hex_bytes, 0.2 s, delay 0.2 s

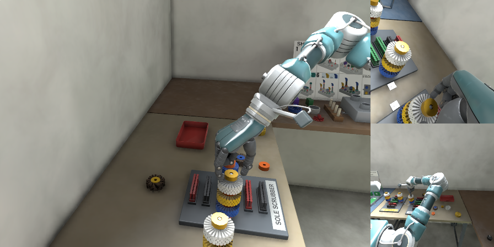R 114 377 491, 1 100 1, -95 1 -30, 28, tips 15 17 124, 15 77 125, 6 43 74, -10 40 66, -21 39 60. Base. Camera 538, 0 45 89, 100 -1 0

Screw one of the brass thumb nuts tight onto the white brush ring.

7837A180F800800800D3D8008008007FB7EB805800800800800800800800800800800800800
